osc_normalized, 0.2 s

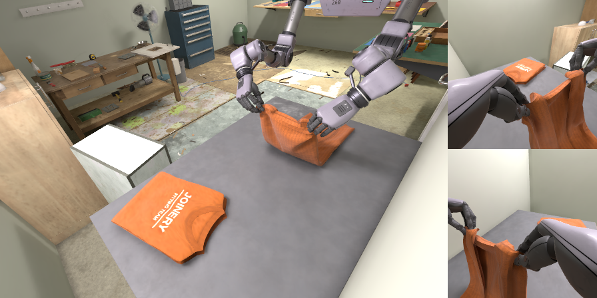R 631 -160 262, -2 64 -77, 100 2 -1, 1, tips 15 37 126, 21 53 126, 5 53 127, -11 48 122, -28 48 109. L 674 47 264, -23 -45 -87, -89 45 0, 1, tips 15 -38 125, 21 -54 127, 5 -54 127, -11 -48 122, -28 -48 110. Base. Camera 1318 166 696, -61 -47 -64, -54 83 -10

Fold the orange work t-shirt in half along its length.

[0.058, -0.014, -0.001, 0.000, 0.000, 0.000, 1.00, 0.000, 0.000, 0.000, 0.000, 0.000, 0.000, 0.000, 0.000, 0.000, 0.000, 0.000, 0.000, 0.000, 0.000, 0.000, 0.057, -0.014, -0.005, 0.000, 0.000, 0.000, 1.00, 0.000, 0.000, 0.000, 0.000, 0.000, 0.000, 0.000, 0.000, 0.000, 0.000, 0.000, 0.000, 0.000, 0.000, 0.000, -0.063, 0.012, 0.003]
